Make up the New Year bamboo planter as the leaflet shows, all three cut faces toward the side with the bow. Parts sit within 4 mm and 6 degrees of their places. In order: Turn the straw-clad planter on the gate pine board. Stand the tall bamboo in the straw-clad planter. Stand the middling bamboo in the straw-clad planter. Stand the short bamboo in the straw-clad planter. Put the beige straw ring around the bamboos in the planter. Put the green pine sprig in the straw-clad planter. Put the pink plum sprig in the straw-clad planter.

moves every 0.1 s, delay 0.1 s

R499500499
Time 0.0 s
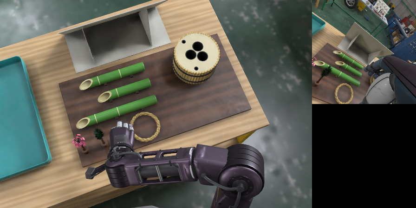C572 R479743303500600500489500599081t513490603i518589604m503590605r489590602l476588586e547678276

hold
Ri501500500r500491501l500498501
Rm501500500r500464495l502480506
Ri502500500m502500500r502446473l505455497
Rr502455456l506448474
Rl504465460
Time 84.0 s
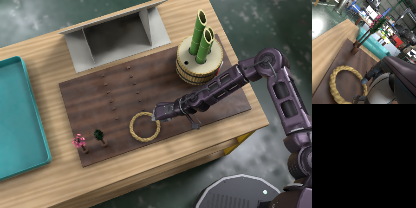C572 R508817341476597497404476489014t512521604i512558605m505537563r492534556l482533550e593742364

hold
R501508499
R501517499
R501524499
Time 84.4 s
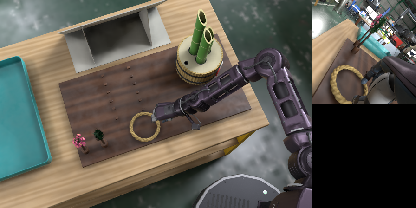C572 R509820341476597497404476489014t512521604i512558605m505537563r492534556l482533550e593744364

R501524499
R501520499
R500515499
R500509499
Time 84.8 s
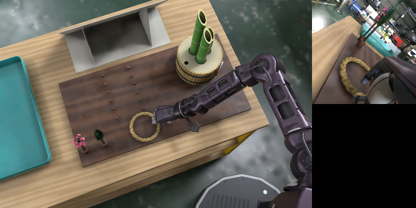C572 R509829341476597497404476489014t512521604i512558605m505537563r492534556l482533550e592751362

hold
hold
Rt500506500i500495500
hold
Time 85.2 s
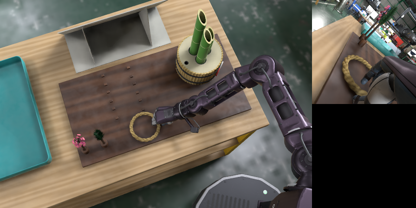C572 R509830341476597497404476489013t512521604i512558605m505537563r492534556l482533550e592752362

hold
Rt501503499i501497499m500500499
Rt501507498i501493498m500500498r500500499l501500499
Rt500502500i500498500m500500499r500500499l501500500
Rt500505499i500495499m500500499
Rt501509497i501491497m500500497r500500497l500500498
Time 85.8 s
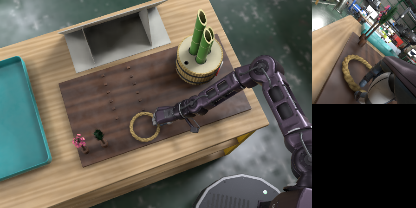C572 R509830341476597497404475489003t513528604i513551605m505536561r492534555l482533549e592752362

R500498499t501510497i502490497
R500489499t501510497i502490497
R501478500m500500497r500500498l501500498
R505468502501502503500r500500498
R510463505501503507500t501506498m500500497r500500498l501501498
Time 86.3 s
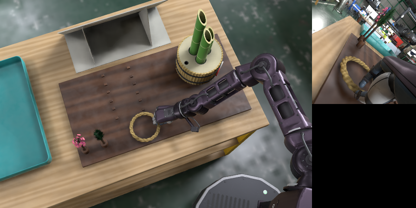C572 R509824341475597497404475489000t513535602i515544603m505537557r492534552l482533547e594747363

R518457512502505512500i500496499m500500498r500500498l500500498
R518462513502505512500t500498502i499503502m500500506r500500505l500499504
R512478508t499498502i499502502l500499505
R503493502500501503500t499499502i499501502
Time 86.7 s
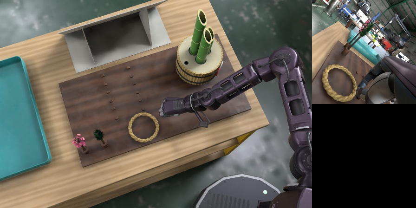C572 R515809346462592502408462494000t513534603i514546604m505536558r492533552l482533547e608744365

Rt500502501i500498501
R499500499500500500500t500504500i501496500
Rt500503499
Rt501508497i502491497m500500499r500500499l500500499
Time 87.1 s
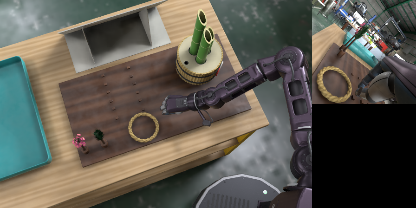C572 R515809346461592502408461495000t513535605i514545606m505537562r492534556l482533550e608744365

Rt501511496i502488495m500500497r500500498
R495503498501498499500t501507498i501492497m500500498
R489509495502494496500t500497500i499503500m500499500
R484514494502490494500t500487500i498513500m500500502r500500501l500500501
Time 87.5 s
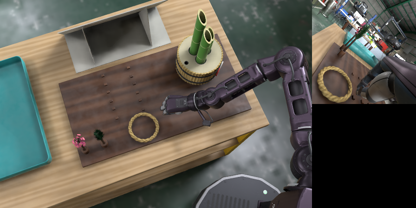C572 R513810345463593501407463491000t512535604i514544605m505537560r492534554l482533549e606745365

R482516494501488493500t500485500i498515500m500500502
R485513496500486493500
R489509497500486494500i499506500
R494506499499487495500
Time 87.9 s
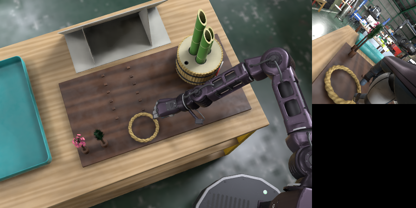C572 R507816343472596496408472474014t512521604i513558605m505537562r492534555l482533550e594742364

R497505500499489495500
R499502501499493496500
hold
R500500499
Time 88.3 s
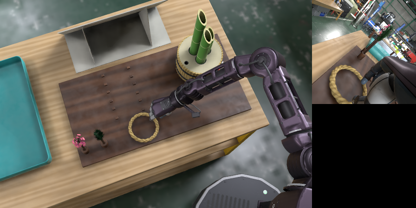C572 R507817344477597492410476464015t512520604i513558605m505537562r492534555l482533550e587738362

hold
hold
R501508499
R501517499
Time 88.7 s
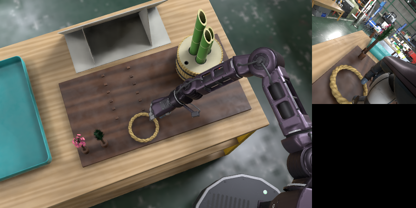C572 R507819344478597492410476464015t512520604i513558605m505537562r492534555l482533550e587739362

R501523499
R500523499
R500519499
R500515499
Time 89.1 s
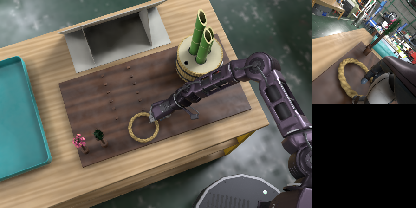C572 R507828344478597491410476465015t512520604i513558605m505537562r492534555l482533550e586747362

R501508499
hold
hold
Rt500505500i500495500
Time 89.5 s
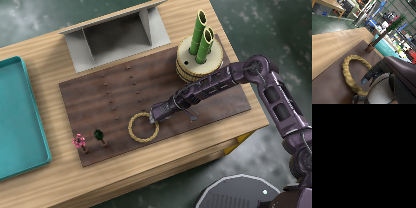C572 R507830343478597491410476465015t512520604i513558605m505537562r492534555l482533550e586749361

R500500499
Rt500505500i500495500
Rt500504500i500495500
Rt500504500i500495500
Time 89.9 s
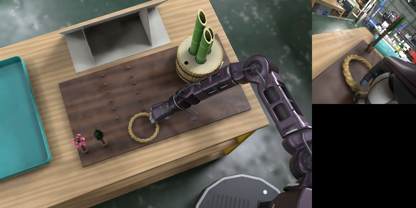C572 R507830343478597491410476465007t513526604i513553606m505537562r492534555l482533550e586749361

Rt500504500i501495500
Rt500504500i501494500
Rt501503499i501495498
Rt501508497i501491496m500500498r500501498l500500498
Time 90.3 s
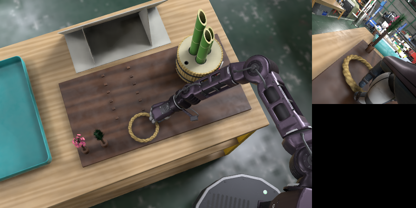C572 R507830343478597491410476465004t512527605i513550606m505537562r492534555l482533550e586749361

Rt501512496i502488495m500500497r500500497l501500498
hold
Rm500500497r500500498l501501498
Rm500500497r500500498
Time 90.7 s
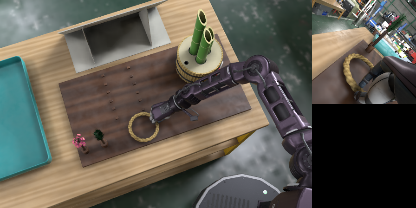C572 R507830343478597492410476465002t513528604i514549605m505537559r492534552l483533547e586749361

Rr500500498l500500498
hold
Rm500500497r500500498l500500498
R500494499
R500484499
R502474501499499501500t502511496m500501498r500501498l500501498
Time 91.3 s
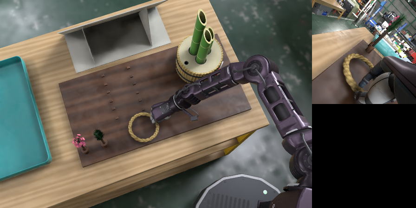C572 R507829343478597492410476465003t513528604i514549605m505537555r492534549l482534545e586747362

R506468504498499503500
R513463510495499507500
R520458516493499511500
R524455521492499514500r499501499l500501499
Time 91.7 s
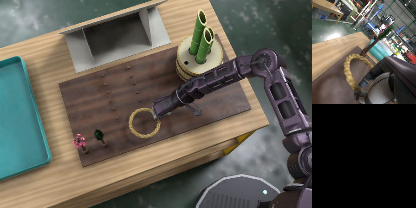C572 R510816346471595487412469465003t513528604i514549605m505538553r492535548l482534543e597740365

R526453522492500515500
R526453521494501514500
R527452521495503513500
R527453521496506512500
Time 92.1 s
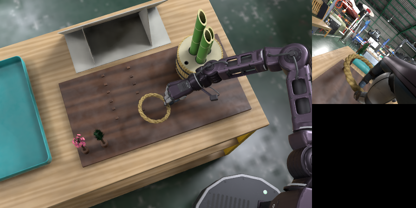C572 R519797355453586479420449469003t513528604i514549605m506538553r491535547l482535542e618740365

R527454520498507511500
R526453519499508509500
R525453518500510507500
R525452518500511506500
